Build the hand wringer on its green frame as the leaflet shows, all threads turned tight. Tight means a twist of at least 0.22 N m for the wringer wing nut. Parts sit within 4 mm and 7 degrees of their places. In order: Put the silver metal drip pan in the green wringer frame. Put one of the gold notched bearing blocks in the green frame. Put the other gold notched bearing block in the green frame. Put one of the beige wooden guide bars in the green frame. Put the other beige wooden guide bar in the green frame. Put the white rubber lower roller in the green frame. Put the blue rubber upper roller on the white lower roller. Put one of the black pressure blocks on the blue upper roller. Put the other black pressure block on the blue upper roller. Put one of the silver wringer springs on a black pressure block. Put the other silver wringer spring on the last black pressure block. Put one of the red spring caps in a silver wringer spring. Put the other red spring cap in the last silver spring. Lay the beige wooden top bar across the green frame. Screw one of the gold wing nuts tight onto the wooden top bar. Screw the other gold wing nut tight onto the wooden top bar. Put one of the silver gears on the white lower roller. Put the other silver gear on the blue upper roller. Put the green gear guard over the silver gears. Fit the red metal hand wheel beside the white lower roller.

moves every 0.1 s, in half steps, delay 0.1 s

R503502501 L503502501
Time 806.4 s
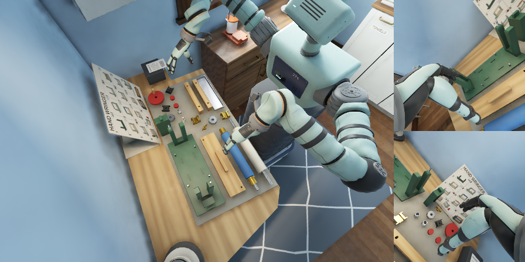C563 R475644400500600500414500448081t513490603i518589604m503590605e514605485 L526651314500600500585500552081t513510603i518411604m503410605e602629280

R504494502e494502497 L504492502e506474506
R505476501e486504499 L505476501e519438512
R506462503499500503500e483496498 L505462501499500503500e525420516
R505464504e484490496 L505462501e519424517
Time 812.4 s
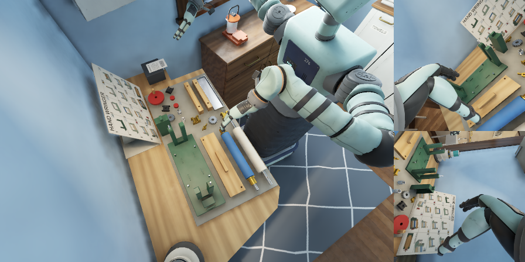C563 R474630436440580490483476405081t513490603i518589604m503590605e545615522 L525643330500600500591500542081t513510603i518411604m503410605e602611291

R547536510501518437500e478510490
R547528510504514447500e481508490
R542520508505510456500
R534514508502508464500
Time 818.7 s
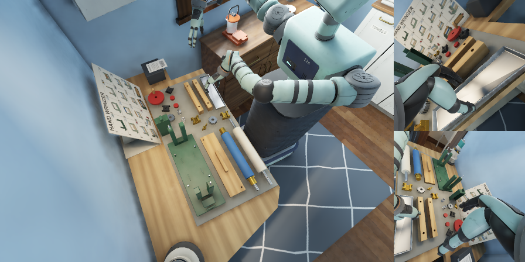C563 R492640440500600500457500410081t513490603i518589604m503590605e540616520 L509708424500600500591500542057t513496605i518426605m503426606e558647365

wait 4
L503502498
hold
L504502500
hold
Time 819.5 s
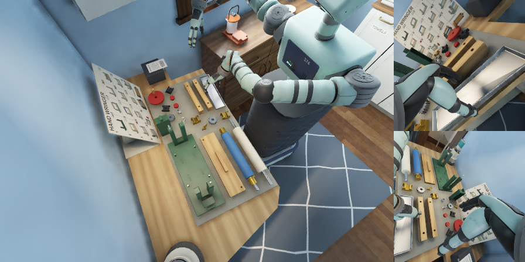C563 R492640440500600500457500410081t513490603i518589604m503590605e540616520 L509708423500600500591500542066t513500605i518422605m503422606e558647365

hold
hold
L499510498500506500500
L499522498499512498500
L499524498500510500500
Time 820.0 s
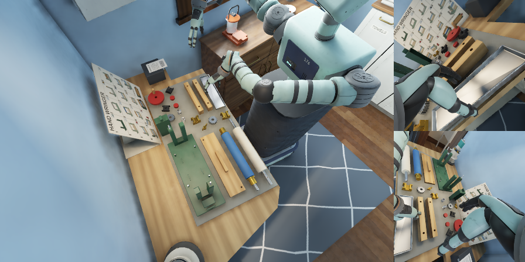C563 R492640440500600500457500410081t513490603i518589604m503590605e540616520 L509709424500600500592500540066t513500605i518422605m503422606e558648365

L500520500
L502512499
hold
hold
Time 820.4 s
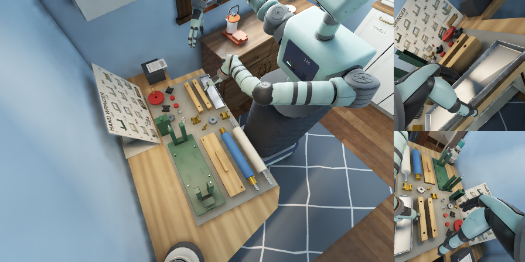C563 R492640440500600500457500410081t513490603i518589604m503590605e540616520 L509713424500600500593500536066t513500605i518422605m503422606e558651365

Lt500499500i500503500m500502500
Lt500497500i500505500m500505500
Li500505500
Lt500497500i500501500m500505500
Lt500497500i500499500m500505500
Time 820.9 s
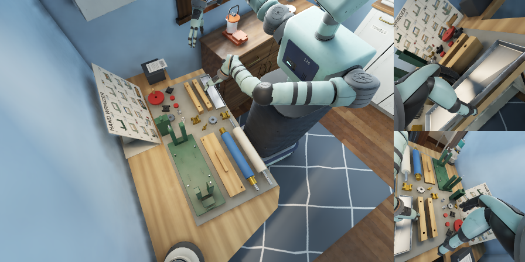C563 R492640440500600500457500410081t513490603i518589604m503590605e540616520 L509713424500600500593500536060t513498605i518425605m504425606e558651365

Lt500497500m500500499
Lt500498500i500503500m500501499
Lt500491500i500508500m500504499
Lt500484500i500513500m500507500
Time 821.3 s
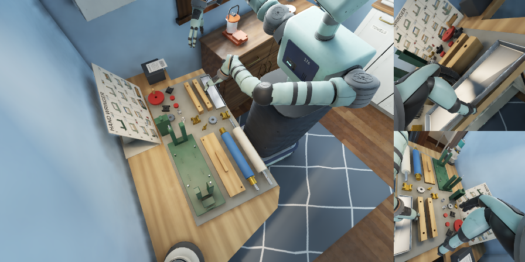C563 R492640440500600500457500410081t513490603i518589604m503590605e540616520 L509713424500600500593500536059t513497605i518425605m504426605e558651365

Lt501481499i500513499m500508499
L502500499t501480498i499513499m500508499
L502494499
L502486499
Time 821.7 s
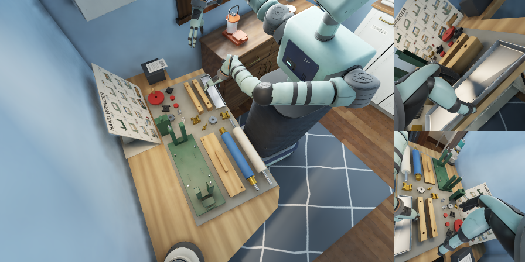C563 R492640440500600500457500410081t513490603i518589604m503590605e540616520 L509712424500600500593500536055t513496605i518428605m503428605e558651365

L502472499i500512499
L503460498
L504458500e496454500
L502462499e496444505
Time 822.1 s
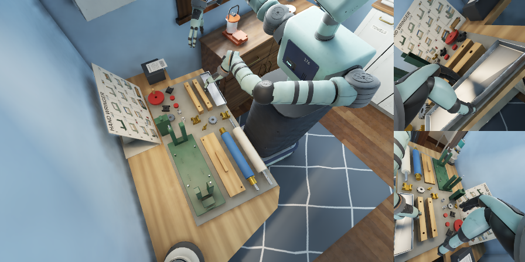C563 R492640440500600500457500410081t513490603i518589604m503590605e540616520 L509706423500600500593500536055t513495605i518428605m503428605e558647363

L502476499e498462504
hold
hold
hold
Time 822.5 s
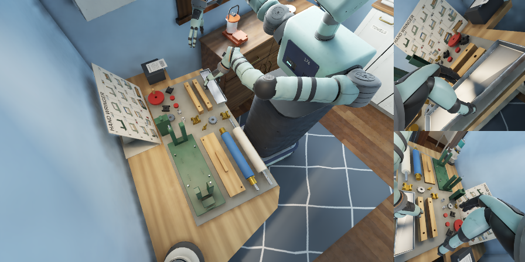C563 R492640440500600500457500410081t513490603i518589604m503590605e540616520 L509701424500600500593500536055t513495605i518428605m503428605e557640364

L505476472
L506450446
L508436429
L508430422497498499500
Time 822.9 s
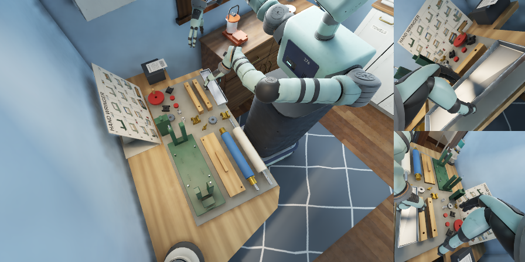C563 R492640440500600500457500410081t513490603i518589604m503590605e540616520 L509694416500600500593500536055t513495605i518428605m503428605e557636357

L508428422
L507428420
L503430417500498500500
L503436413
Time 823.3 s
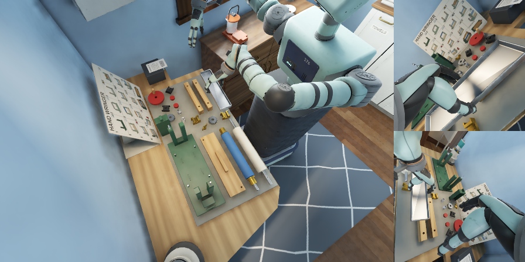C563 R492640440500600500457500410081t513490603i518589604m503590605e541616520 L511678398500600500593500537055t513495605i518428605m503428605e559625340

L500442408497498499500
L497450405
L490458402500498500500
L487468397
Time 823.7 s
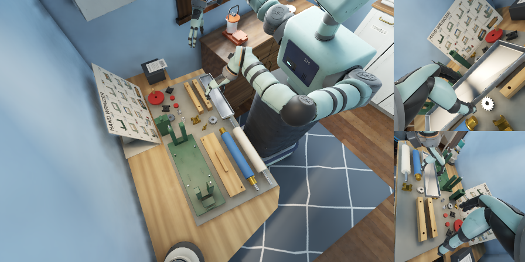C563 R492640440500600500457500410081t513490603i518589604m503590605e541616520 L510666378499600499593501538055t513495605i518428605m503428605e566618323

L484478396498498501500
L480486396
L476494398t500481498
L471500397498498501500
